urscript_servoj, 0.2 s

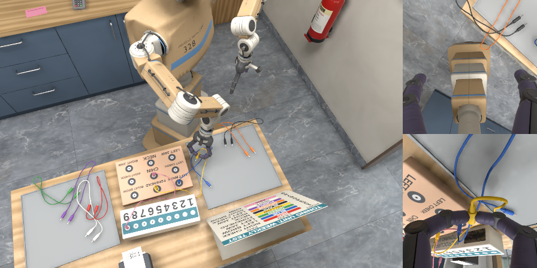R joints 95 29 -129 104 -78 -11 159, 343 -383 80, -1 -43 -91, 99 12 -6, 6, tips 0 -8 129, 0 14 130. L joints 117 -15 -103 78 -76 30 -87, 347 -19 266, 0 0 -100, 0 -100 0, 126, tips 0 75 146, 0 -74 147. Torso joints 610. Base. Camera 607 -865 1310, -22 42 -88, 86 52 3
servoj([1.6589, 0.5031, -2.2443, 1.8239, -1.3672, -0.1954, 2.7675]) # right
rq_move(243) # right
set_thumb([0.000, -0.008, 0.129]) # right
set_index([0.000, 0.014, 0.130]) # right
servoj([2.0457, -0.2552, -1.7997, 1.3569, -1.3216, 0.5152, -1.5170]) # left
rq_move(0) # left
set_thumb([0.000, 0.075, 0.146]) # left
set_index([0.000, -0.074, 0.147]) # left
set_torso([0.610])
set_base([0.000, 0.000, 0.0000])

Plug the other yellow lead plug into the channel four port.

servoj([1.8154, 0.4597, -2.3197, 1.8430, -1.3628, -0.0076, 2.4085]) # right
rq_move(255) # right
set_thumb([0.000, 0.005, 0.120]) # right
set_index([0.000, -0.007, 0.116]) # right
servoj([2.0488, -0.2551, -1.7985, 1.3560, -1.3232, 0.5180, -1.5181]) # left
set_torso([0.609])
set_base([0.000, 0.000, -0.0001])
